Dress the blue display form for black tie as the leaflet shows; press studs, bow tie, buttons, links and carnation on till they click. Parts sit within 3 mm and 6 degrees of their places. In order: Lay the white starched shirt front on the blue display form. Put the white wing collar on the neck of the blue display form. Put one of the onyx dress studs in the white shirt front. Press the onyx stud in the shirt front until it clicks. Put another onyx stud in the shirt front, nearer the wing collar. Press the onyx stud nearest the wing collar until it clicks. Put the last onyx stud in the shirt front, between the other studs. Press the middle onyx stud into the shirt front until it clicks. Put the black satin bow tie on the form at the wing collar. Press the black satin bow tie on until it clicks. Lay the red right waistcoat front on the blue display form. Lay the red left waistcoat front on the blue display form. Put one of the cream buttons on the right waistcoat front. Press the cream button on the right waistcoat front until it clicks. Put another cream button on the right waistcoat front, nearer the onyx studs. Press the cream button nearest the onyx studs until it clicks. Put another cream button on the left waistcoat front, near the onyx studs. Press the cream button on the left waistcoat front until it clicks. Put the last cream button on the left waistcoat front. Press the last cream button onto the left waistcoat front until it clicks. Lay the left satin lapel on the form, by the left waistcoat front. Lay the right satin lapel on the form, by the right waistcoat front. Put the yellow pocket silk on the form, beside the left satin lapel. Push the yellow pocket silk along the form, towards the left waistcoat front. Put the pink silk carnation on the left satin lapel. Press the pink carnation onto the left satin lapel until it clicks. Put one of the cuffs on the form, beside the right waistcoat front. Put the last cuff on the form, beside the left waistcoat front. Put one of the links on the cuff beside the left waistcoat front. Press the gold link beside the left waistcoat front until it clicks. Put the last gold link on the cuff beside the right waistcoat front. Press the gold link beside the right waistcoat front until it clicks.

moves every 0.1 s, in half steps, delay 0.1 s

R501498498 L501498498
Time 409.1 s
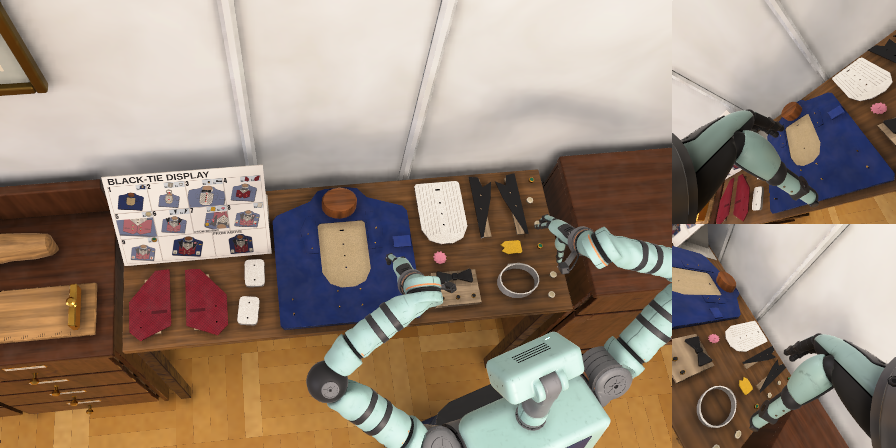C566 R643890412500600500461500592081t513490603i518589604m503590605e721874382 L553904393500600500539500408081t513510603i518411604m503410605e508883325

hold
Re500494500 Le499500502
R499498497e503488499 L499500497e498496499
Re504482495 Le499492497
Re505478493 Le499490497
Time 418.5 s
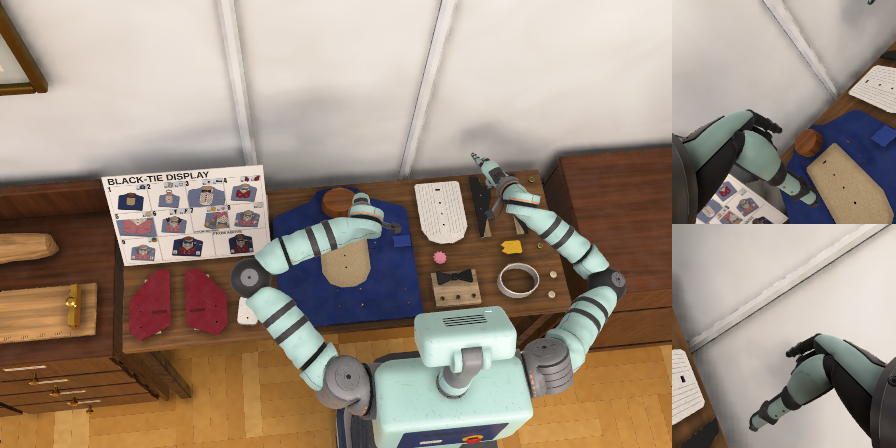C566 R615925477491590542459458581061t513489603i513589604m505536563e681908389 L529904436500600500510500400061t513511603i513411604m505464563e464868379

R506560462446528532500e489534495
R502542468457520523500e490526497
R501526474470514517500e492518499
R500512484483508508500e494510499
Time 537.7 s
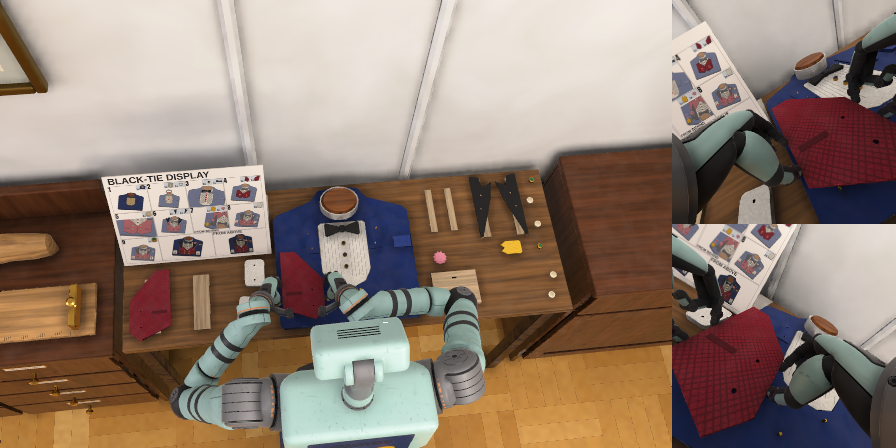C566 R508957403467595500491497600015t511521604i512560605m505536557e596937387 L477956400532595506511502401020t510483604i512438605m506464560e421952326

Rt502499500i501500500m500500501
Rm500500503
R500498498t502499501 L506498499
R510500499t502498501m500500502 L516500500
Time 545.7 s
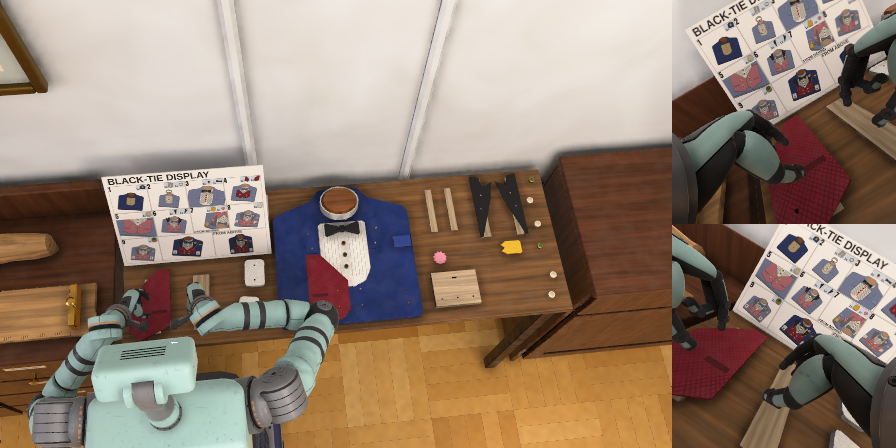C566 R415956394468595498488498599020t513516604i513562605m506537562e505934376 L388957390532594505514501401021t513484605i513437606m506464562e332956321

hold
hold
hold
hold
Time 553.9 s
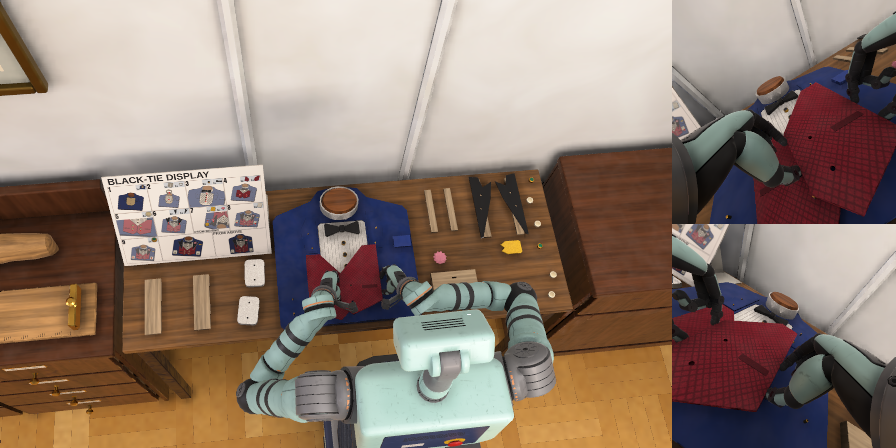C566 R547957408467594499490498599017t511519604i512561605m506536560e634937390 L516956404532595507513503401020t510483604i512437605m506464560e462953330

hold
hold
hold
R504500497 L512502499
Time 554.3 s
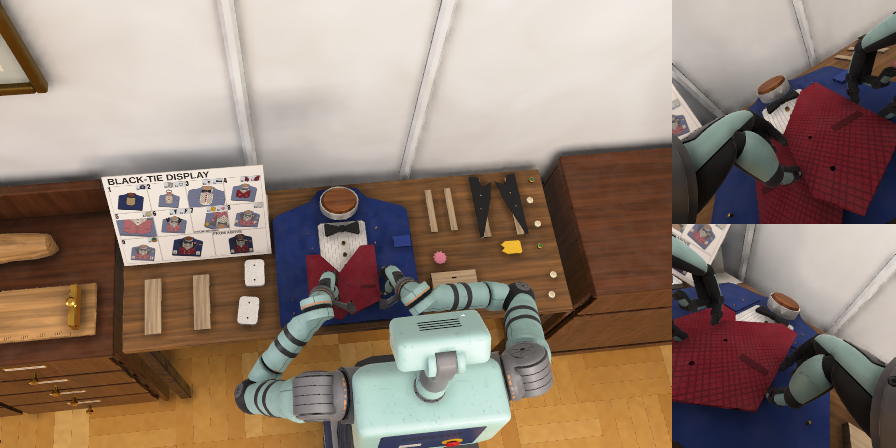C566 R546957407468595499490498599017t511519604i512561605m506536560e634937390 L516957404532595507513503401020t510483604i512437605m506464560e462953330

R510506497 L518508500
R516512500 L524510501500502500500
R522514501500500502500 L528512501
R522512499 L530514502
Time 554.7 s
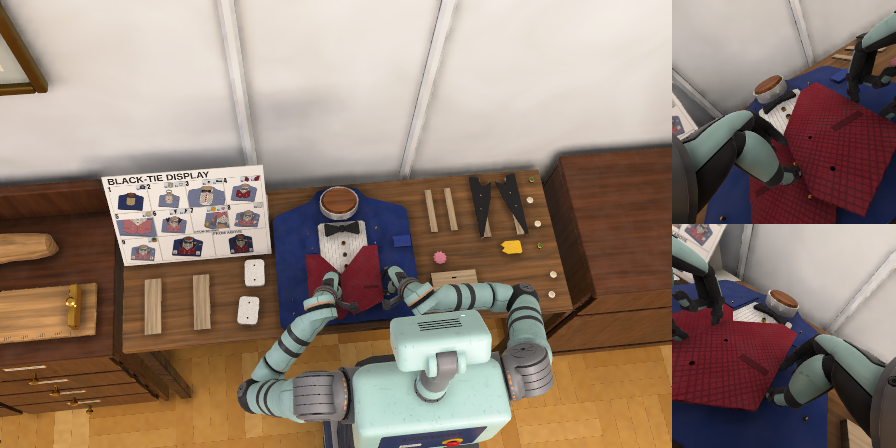C566 R548958408468595499490498599017t511519604i512561606m506536560e638937389 L517958405532595506513503401020t509483604i512437605m506464560e464954330

R520512498 L528512499
R514510498 L524510499
R510506497 L518508500500502498500
R504502498 L512502499
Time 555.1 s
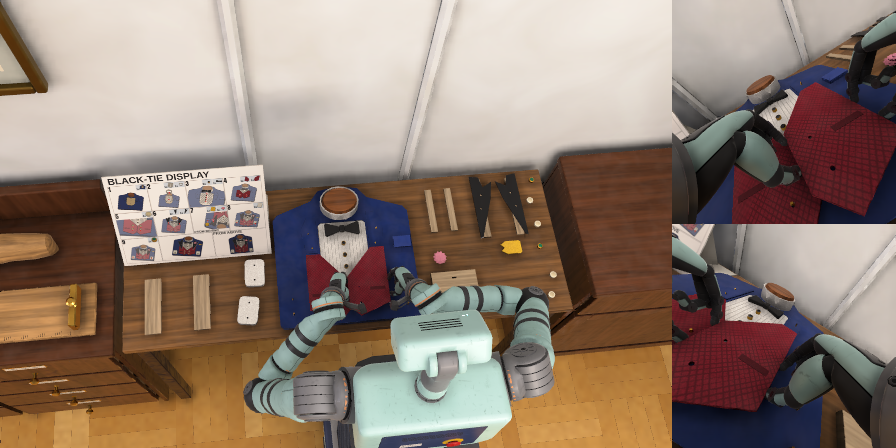C566 R553961408467594499490498600017t511519604i512561606m506536560e643937387 L523961405531595506512503401020t510483604i512437605m506464560e467956331

R500500498 L508500499
hold
hold
hold
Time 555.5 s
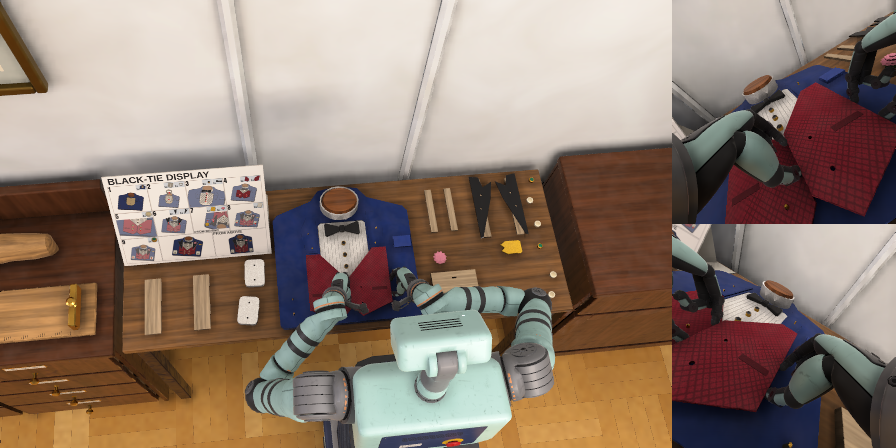C566 R555963408467594499491498600017t511519604i512561606m506536560e645937387 L524962405532595506512502401020t510483604i512437605m506464560e468956331

R498502498500498502500 L506500499500500502500
R498508500500498504500 L506506497500498504500
R496510498500498504500 L504508497
R496508498500498504500 L504506498
R497506496 L504506498500500500500
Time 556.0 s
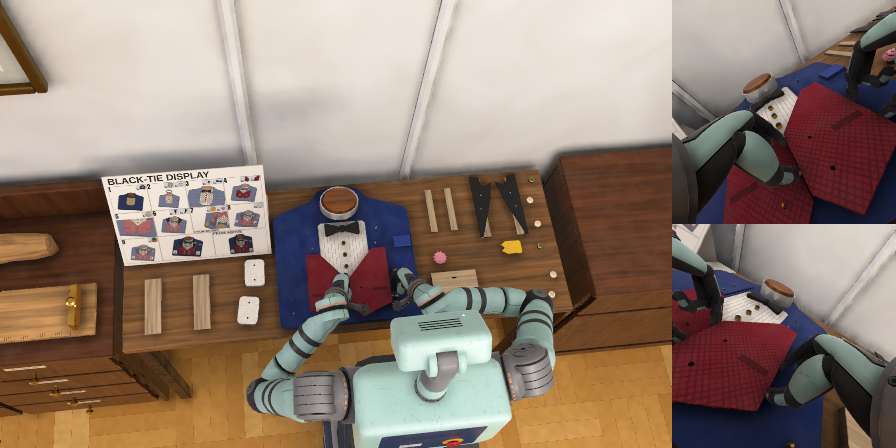C566 R555964409466594499490498599017t511519604i512561606m506536560e646938386 L524964405530595506513503401020t510483604i512437605m506464560e468957331

R497504496 L504504497
L504502497
R496500498
hold
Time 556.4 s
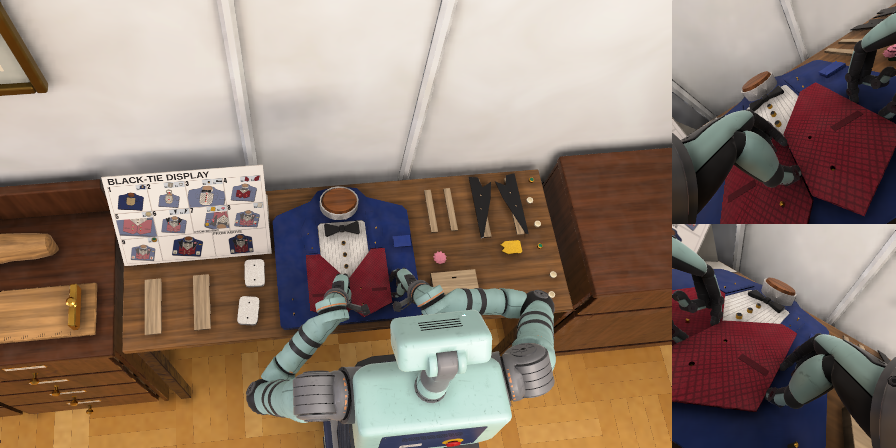C566 R555966409465594498490498599018t511519604i512561606m506536560e646938385 L524965405530595506513503401020t510483604i512437605m506464560e468957330

hold
hold
R497496496 L504498498
R495496495
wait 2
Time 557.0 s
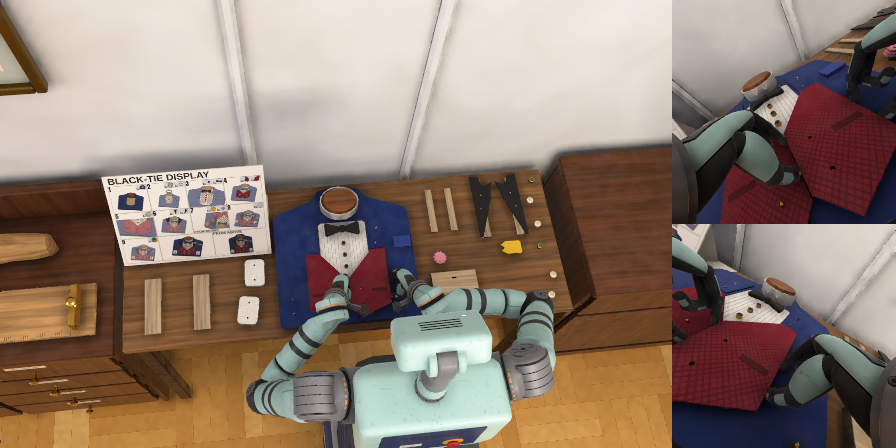C566 R554966409465594498490498599018t511519604i512561606m506536560e646938385 L524965405530595506513502401020t510483604i512437605m506464560e468957330

R498498496 L502498498
R500498496 L498498498
R502496498e505494505 L498498496
R504496498e505492505 L497498496
R506498499i500501500m500500501 L494498497m500500499
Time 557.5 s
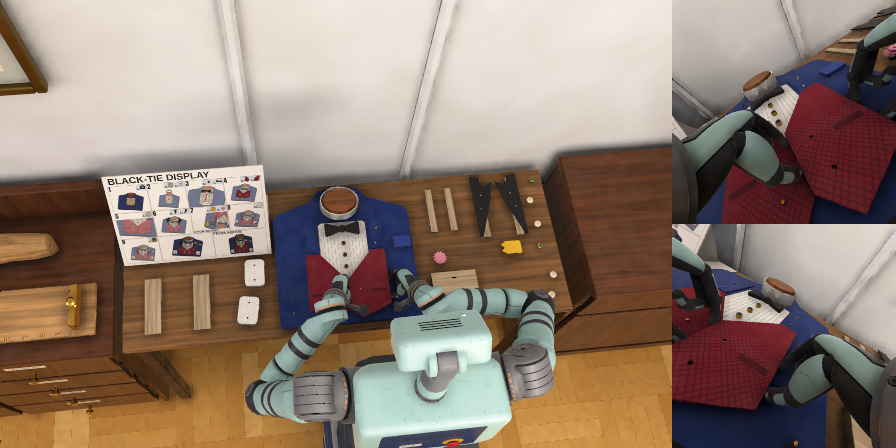C566 R555966409465594498490498599018t512519605i513561606m506536561e647938385 L523965405530595506513502401019t511483604i512438605m506464560e468957330

R506498499 L494498497
Rt500499500m500500502 L496498498t501502501i500499501m500500502
R502496498t500498500
R502496498 Lt500503501
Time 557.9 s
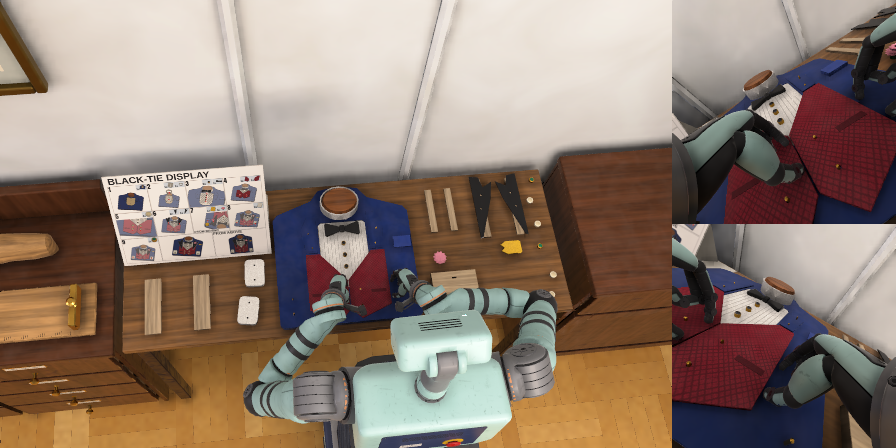C566 R556966409464593498489498599019t513517605i513562606m506536562e648937385 L522965405530595506513502401019t513482604i513438605m506464560e467956329

Rt500499500 L500498498
L500496498
R500486498 L500488498t499503500
R502472498 L500474498
R515470506500498498500 L492470499500504502500t499500500
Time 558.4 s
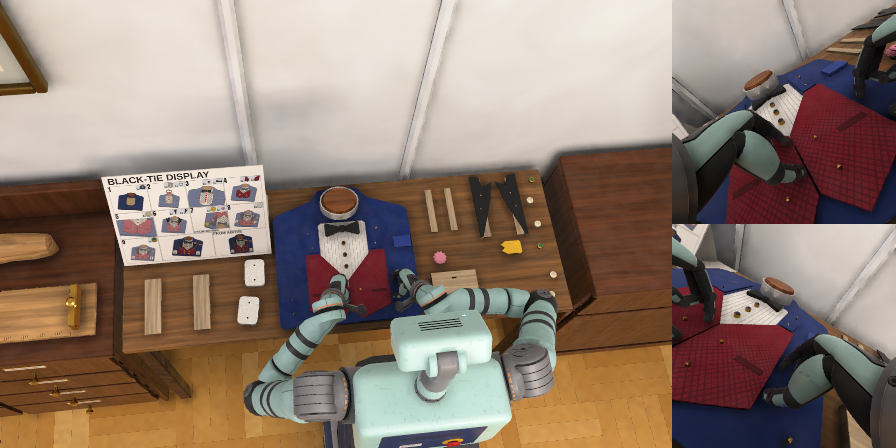C566 R556965409464593498489498599020t513516605i513562606m506536563e648937385 L522964405530595506513502401021t513484605i513438606m506464562e467956329

R533476514500496496500 L480474500500510504500t500499500
R540486519500494496500 L476480499500512504500
R538498519502494496500 L480486498500512504500
R531504514 L488490499
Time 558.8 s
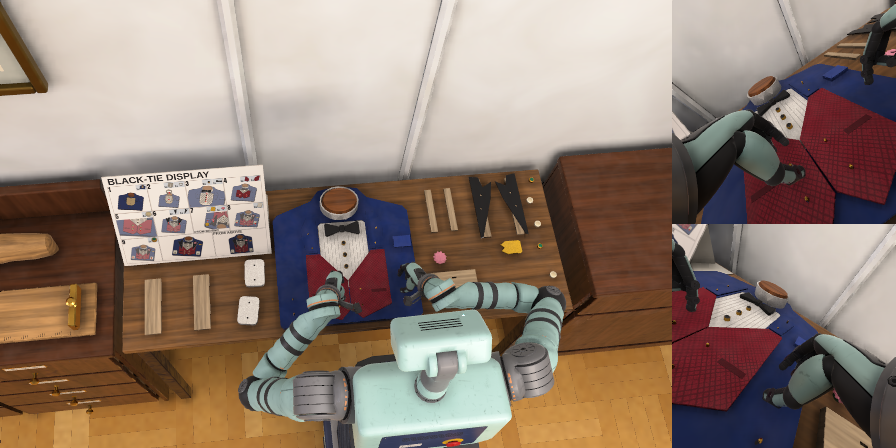C566 R562961411467594497486498599020t513516605i513562606m506536563e654932386 L519959405528596504507502400021t513484605i513438606m506464562e463953332

R523506509500498498500 L494494499
R514504504
hold
hold
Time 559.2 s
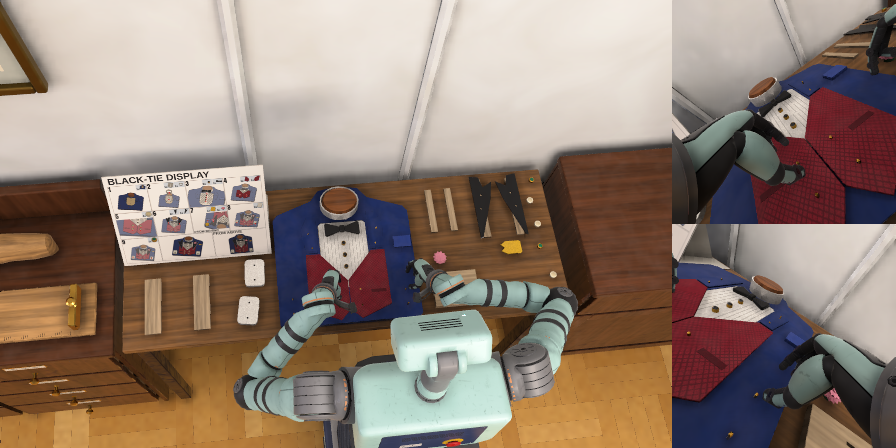C566 R567962414468595497484498599020t513516605i513562606m506536563e659930385 L517958405527596503504502400021t513484605i513438606m506464562e461952332

R500498498
hold
Ri500501500
Rt500496501i500506501
Rt500488501i500514501
Rt500480500i500522499
Rt500478498i500521497
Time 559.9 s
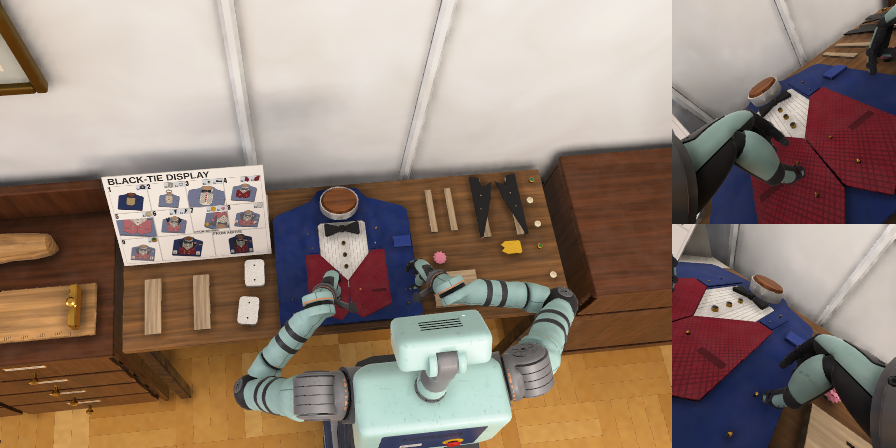C566 R567962414468595497484498599027t513512605i513568607m506536563e659930385 L517958405527596503504502400021t513484605i513438606m506464562e461952332

hold
Rt500491498
Rt500496499
hold
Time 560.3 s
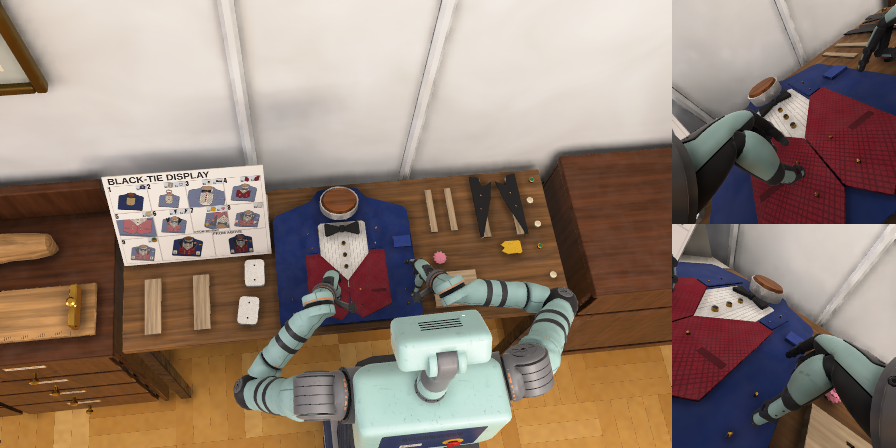C566 R567962414468595497484498599057t513492604i512588604m506536563e659930385 L517958405527596503504502400021t513484605i513438606m506464562e461952332

hold
R513496506500498500500t500503501i500492501 L486492498500508502500
R529492514500496498500t500508500i500486493e530470500 L470486498499516506500
R544490519502494496500t500511497i500484489 L454480498501524508500
R555488525503492494500t500512492i500488487 L442474499501530510500
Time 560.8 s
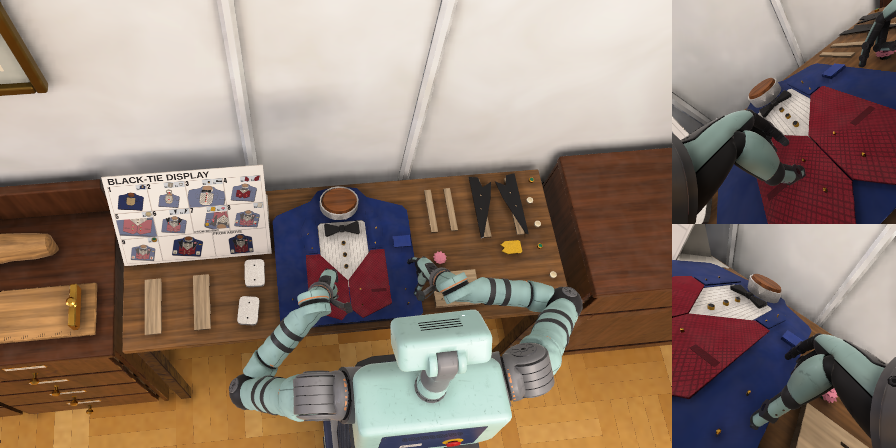C566 R569962415468595497483498599057t513491604i513584605m506536563e662927385 L515958405526596502499502400021t513484605i513438606m506464562e457949332

R569490532503490494500t500512487i501490492 L434470498501532510500
R580494538503490492500t500510489i501490497 L432468500501534510500e451450488
R588496541503490492500t501511493i501494500 L432468500503534512500
R592498543503488492500t501510497i501495500 L432470500503534512500
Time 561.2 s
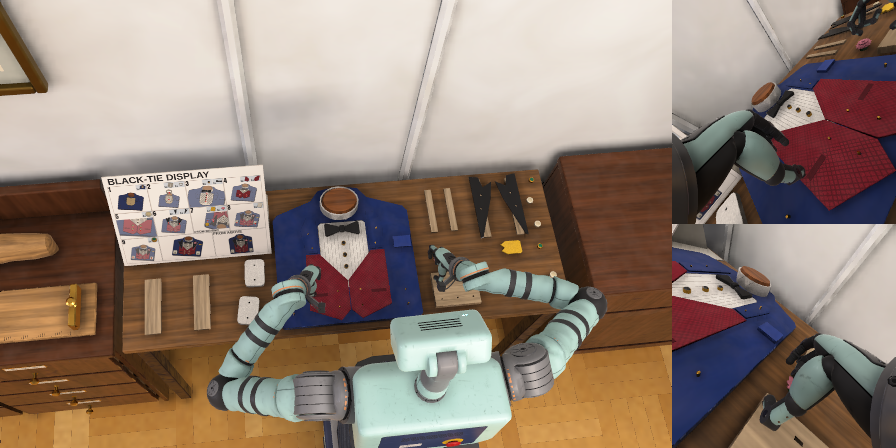C566 R585960423474596497476497597030t513508593i513565591m506536563e674916380 L499952405518598497473502404021t513484605i513438606m506464562e445938330

R593498543503488492500t500502499 L432468498505534511500
R593496543503488492500t500502499i501495498m500500498 L432468498505534511500e477466489
R592496543503488490500t500501500i500499500m499500500 L434472498505532511500e483474494
R591496545505488491500t500503500 L440474499505530511500e484476496
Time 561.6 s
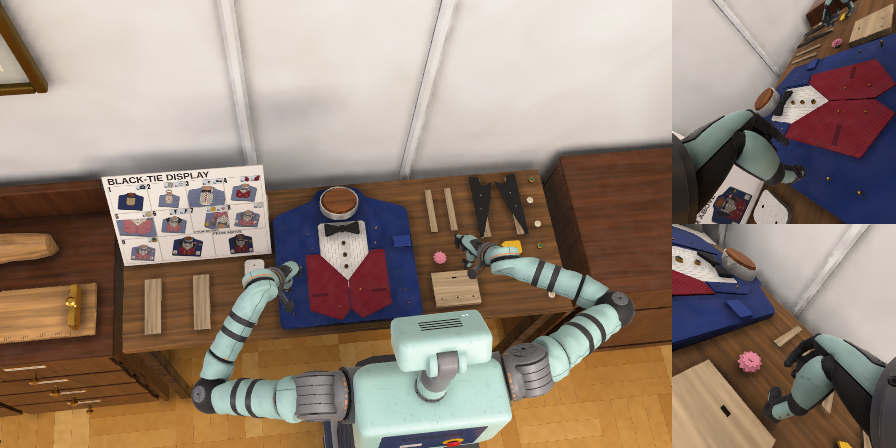C566 R603961432479598496468497595021t514515591i514560592m506536563e684903373 L486946405510599497452502412021t513484605i513438606m506464562e437929326

R593498545505488493500t500501500m500500501 L448476498505526509500
R593496543505488493500t500502499i500498499m500500499 L456480499503522506500
R594498541505488493500t501502500i500501500m501500500 L466484498502518504500
R592498543505488491500i500501500 L476488497502512504500
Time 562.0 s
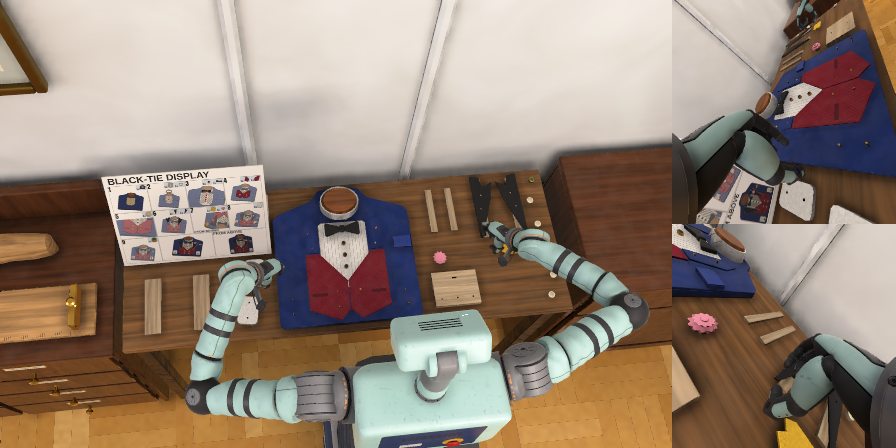C566 R626960443486599498458496591018t513517590i514559591m505536562e687894369 L471941405502600499432501426021t513484605i513438606m506464562e434924325

R590498543505488491500m500500501 L486492498502506504500
R588498541505488493500
R580500536505488493500 L498496498500502500500
R571502533505490493500
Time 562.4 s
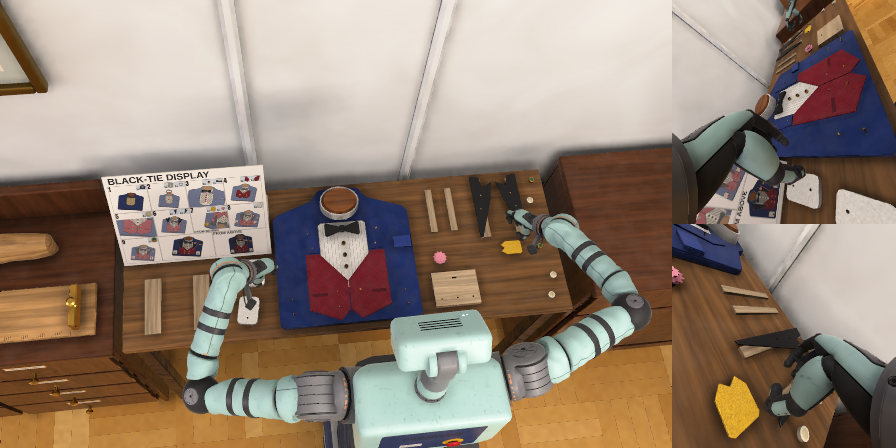C566 R646961453491600500450495586016t514519591i514560591m505536563e687894369 L468939405500600500428500431021t513484605i513438606m506464562e434922325

R559514527505492495500
R550524522505494495500
R540528517503494494500
R531526514502496496500 L500498498
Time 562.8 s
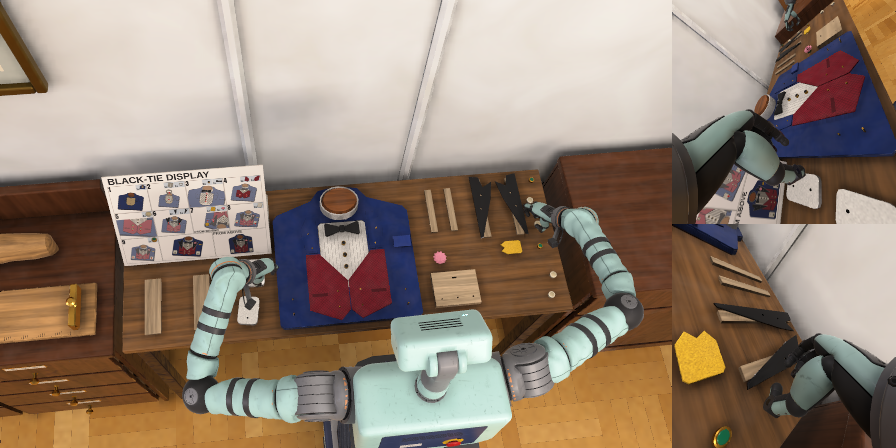C566 R660964460495600503444495583016t514519591i514560591m505536563e685900371 L468939405500600500428500431021t513484605i513438606m506464562e434922325

R523520509502498498500
R517512506502498498500
R510506503
R504500500
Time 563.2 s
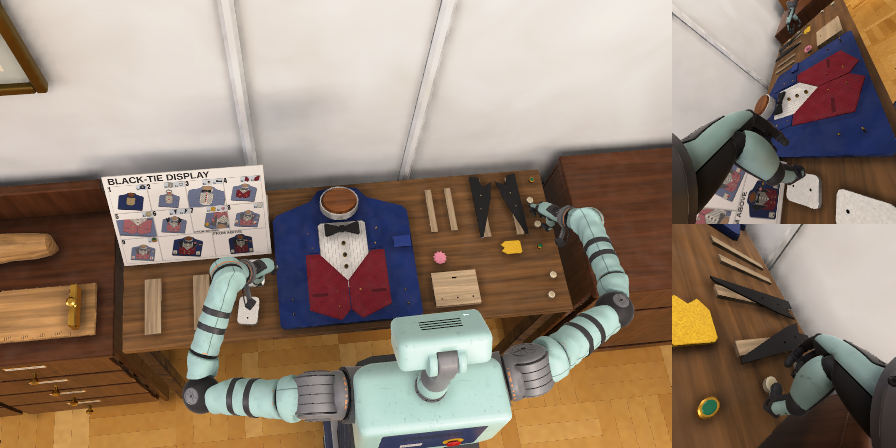C566 R666969463496600504442495581016t514519591i514560591m505536563e683905374 L468939405500600500428500431021t513484605i513438606m506464562e434922325

R502498498
R500498498
hold
hold
R498506496500500498500
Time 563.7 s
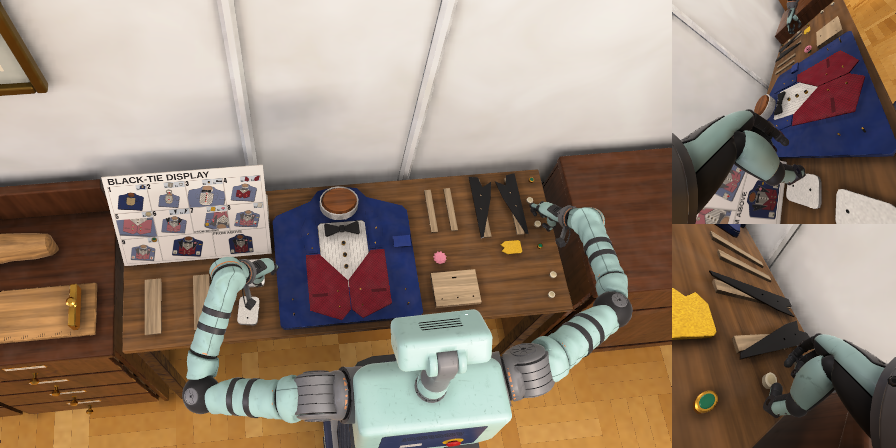C566 R667970463496600504442495581016t514519591i514560591m505536563e682906374 L468939405500600500428500431021t513484605i513438606m506464562e434922325

R499514494
R498516496
R500514498
R500510498
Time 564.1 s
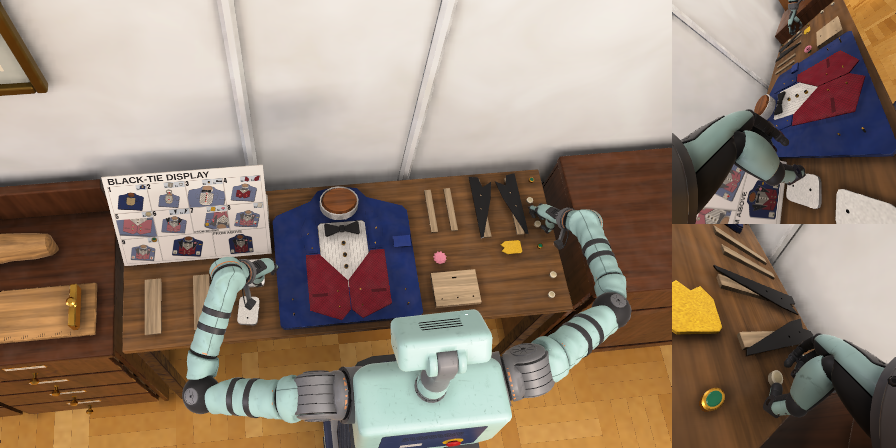C566 R666972462497600504441495581016t514519591i514560591m505536563e682908374 L468939405500600500428500431021t513484605i513438606m506464562e434922325

R498506498
R498502498
R500500498
hold
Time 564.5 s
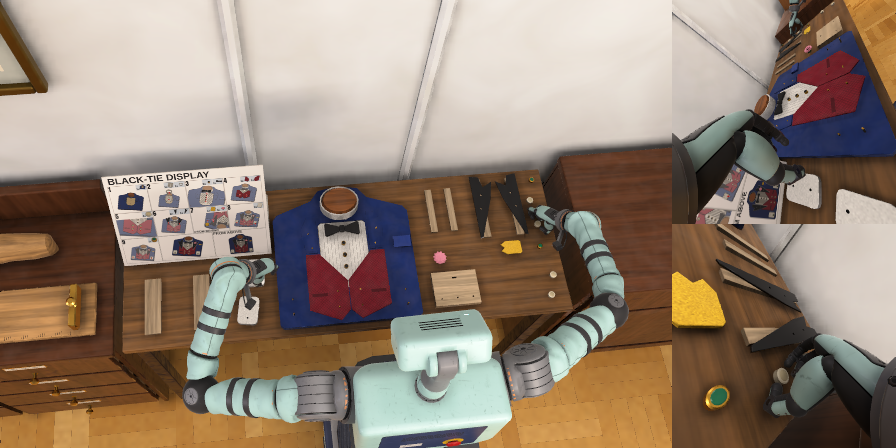C566 R666975462497600504441495581016t514519590i514560591m505536563e681909374 L468939405500600500428500431021t513484605i513438606m506464562e434922325

Rt499499500
hold
hold
Rt500504500i500495500
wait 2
Rt500503500i500495500
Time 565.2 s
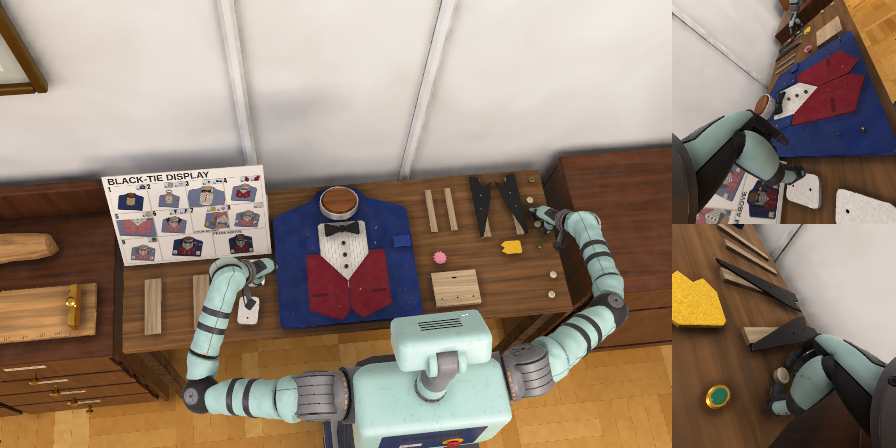C566 R666975462497600504442495581013t514521590i514557591m505536563e681909374 L468939405500600500428500431021t513484605i513438606m506464562e434922325

Ri500495500
hold
Rt500499501i500499500
Rt500501500i500498499m500500499
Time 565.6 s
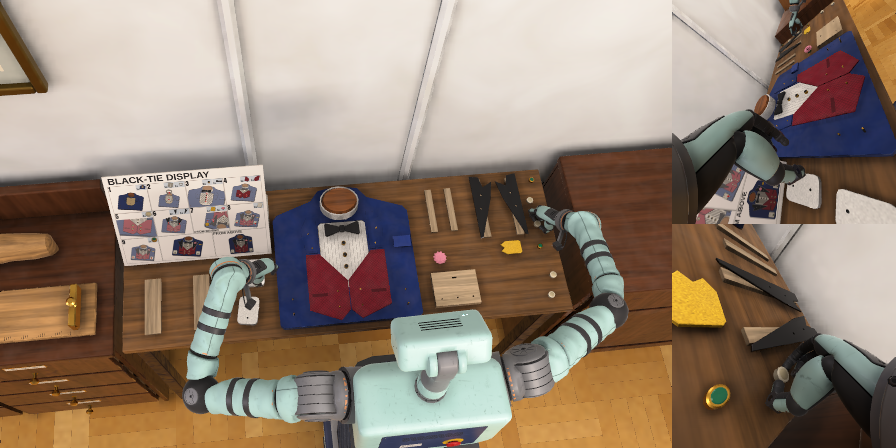C566 R666975462497600504442495581008t514523590i515553592m505536563e681909374 L468939405500600500428500431021t513484605i513438606m506464562e434922325

Rt501502499i501497498m500500497
hold
Rt501503499i501496499m500500497
Rm500500497
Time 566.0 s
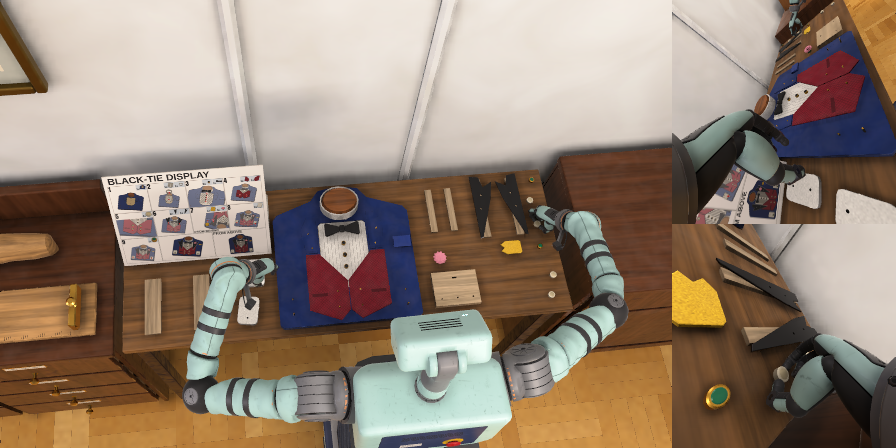C566 R666975462497600504441495581007t515524590i515552591m505536560e681909374 L468939405500600500428500431021t513484605i513438606m506464562e434922325

R500490498
R498478498t500503499m500500497
R491464495502498500500
R475456487502494500500
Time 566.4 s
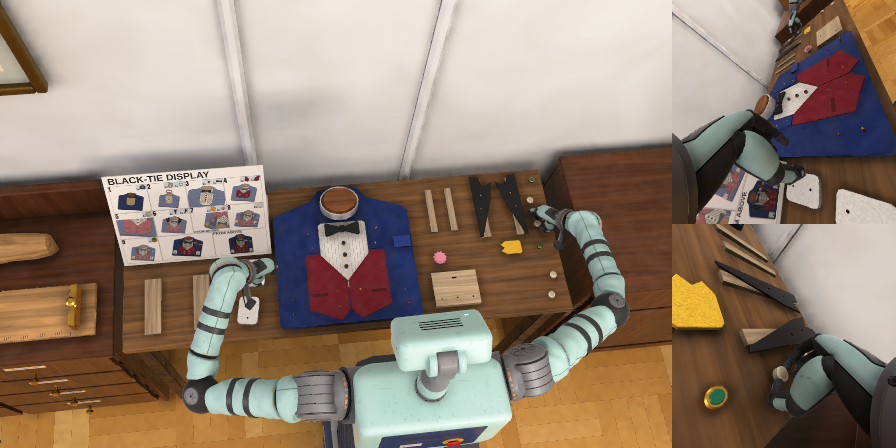C566 R666974462497600504442495581007t515525590i515552592m505536558e682908374 L468939405500600500428500431021t513484605i513438606m506464562e434922325

R458452479500488500500i500496498m500501498e515462490
R443448471500486500500
R428456465500482500500
R414474459500478502500
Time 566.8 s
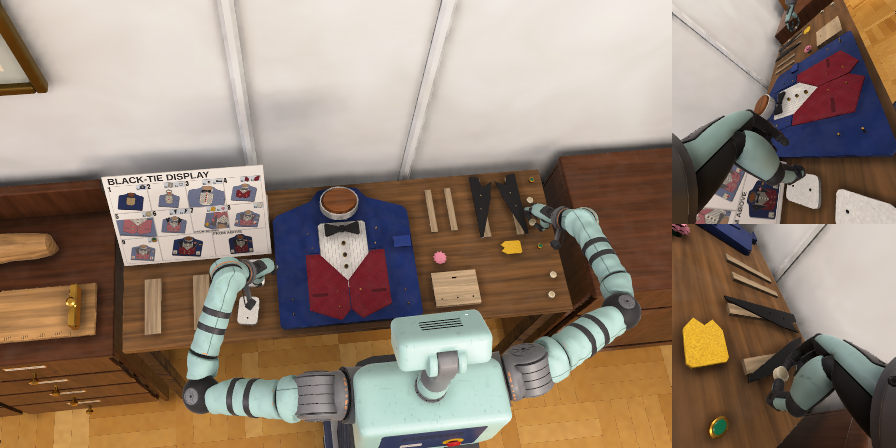C566 R660965459498600505437495577007t515525590i515552592m505537555e686900371 L468939405500600500428500431021t513484605i513438606m506464562e434922325

R407490455498476502500
R405496454498474500500
R403498454500474502500
R401498454500474502500
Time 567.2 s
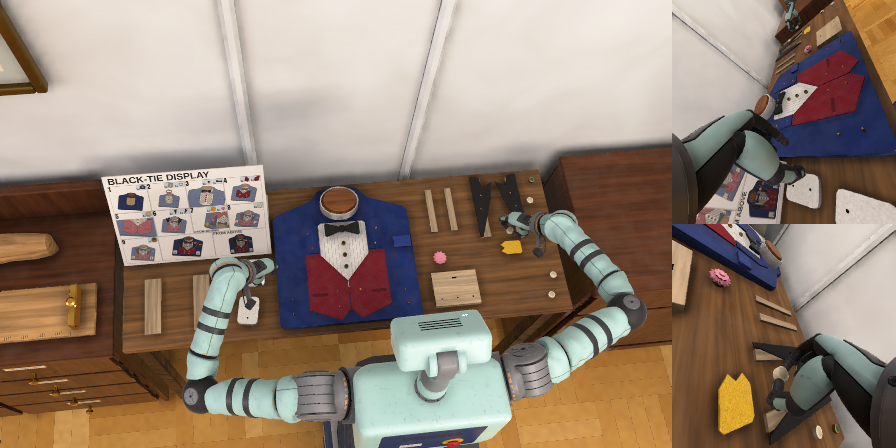C566 R638961450497600504423495564007t515525590i515552592m505537554e686897370 L468939405500600500428500431021t513484605i513438606m506464562e433922325

R403496454500476500500e485504522
R403496454498476500500e483506526
R403498454498474502500e478514530
R403498454500474502500
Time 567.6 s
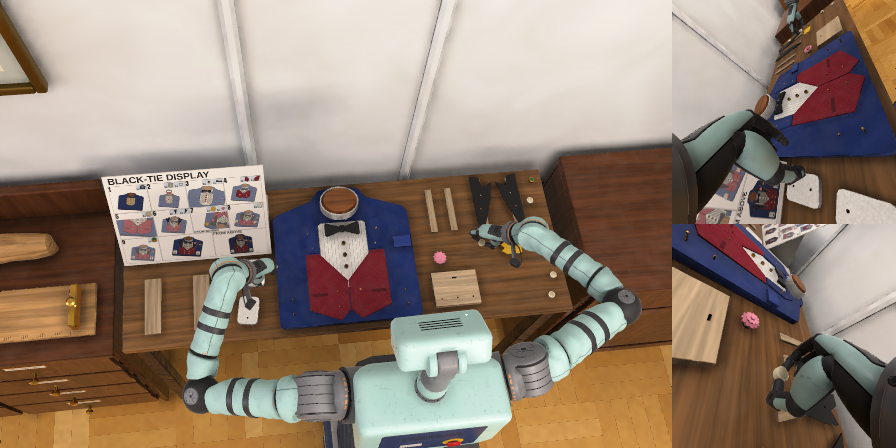C566 R619960441497600504414495551007t515525590i515552592m505537554e684898374 L468939405500600500428500431021t513484605i513438606m506464562e434922325

R405496454500476502500
R405498454500476500500
R405498454500476500500
R405496454500476502500
